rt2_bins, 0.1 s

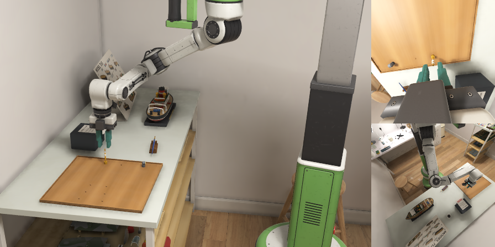R 714 248 936, 0 -1 -100, 97 24 0, 24. Base. Camera -149 1606 1692, 33 -86 -39, -93 -37 2

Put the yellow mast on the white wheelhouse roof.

0 128 128 128 128 128 128 190 128 128 128
